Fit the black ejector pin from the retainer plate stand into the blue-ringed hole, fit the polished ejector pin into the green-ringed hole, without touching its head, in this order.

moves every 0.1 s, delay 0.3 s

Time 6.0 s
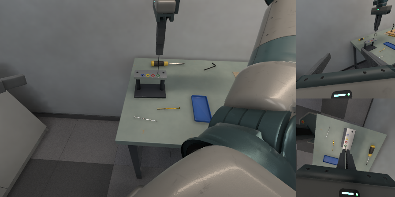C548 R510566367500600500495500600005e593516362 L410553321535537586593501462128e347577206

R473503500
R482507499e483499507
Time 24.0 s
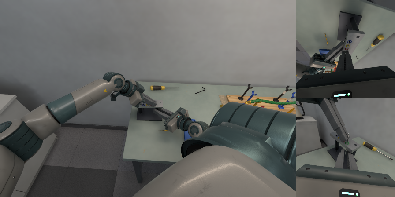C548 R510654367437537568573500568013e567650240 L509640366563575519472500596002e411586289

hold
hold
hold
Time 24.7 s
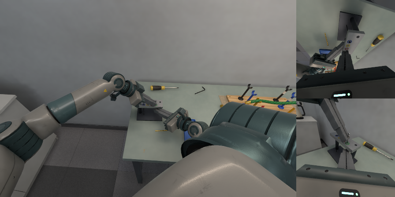C548 R510654367437537568573500568001e567650240 L509640366563575519472500596002e411586289

hold
hold
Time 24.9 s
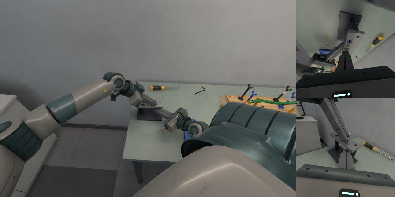C548 R510654367437537568573500568001e567650240 L509640366563575519472500596017e411586289

R500502499 L497494497500500500503
R500508499 L491486495
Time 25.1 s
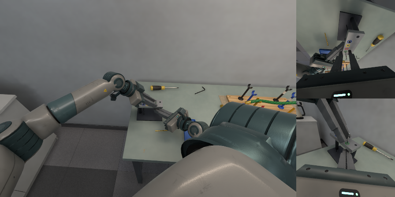C548 R510654367437537568573500568002e567650240 L509640366563575519472500596024e411586289

R500514499 L484477494500500500509
R500516499 L480472493
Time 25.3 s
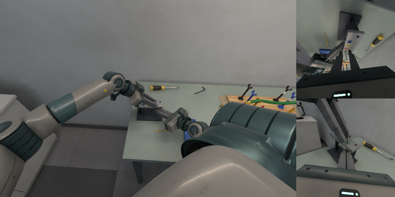C548 R510654367437537568573500568002e567650240 L509640366563575519472500596027e411586289

R500516498 L477467492500500500538
R500514499 L476463491
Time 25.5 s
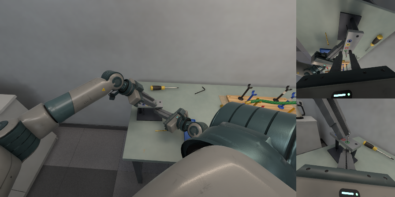C548 R510656367437537568573500568002e567650240 L507637365563575519472500596036e409585289

R500511499 L474460491500500500540
R500509499 L474460490500500500536
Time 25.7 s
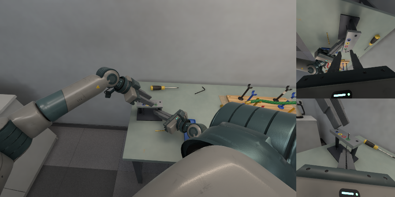C548 R510659367437537568573500568002e568649239 L504632364563575519472500596051e406583288

R500505499 L476463491500501500524
R500503499 L481470493
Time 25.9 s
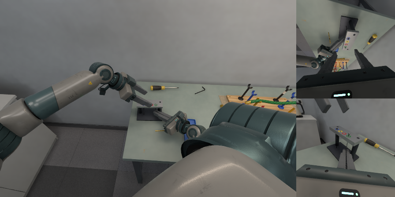C548 R510662367437537568573500568002e568649238 L499626363563575519471500596089e401579287

L487479495
hold
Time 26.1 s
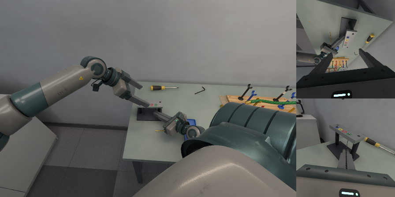C548 R510663367437537568573500568002e568649238 L494619362563576519471500596124e397575286

hold
hold
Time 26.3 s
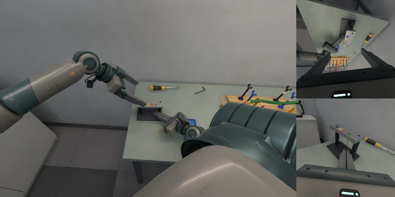C548 R510663368437537568573500568002e568649239 L491614361563575519472499596128e394572285

hold
R500502498499500499511
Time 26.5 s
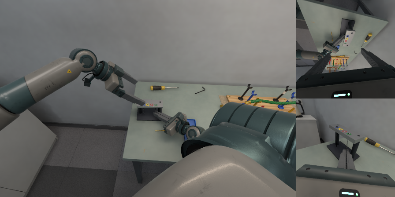C548 R510663368437536568573500568002e568649239 L490612361563575518472500596128e393571284

hold
hold
hold
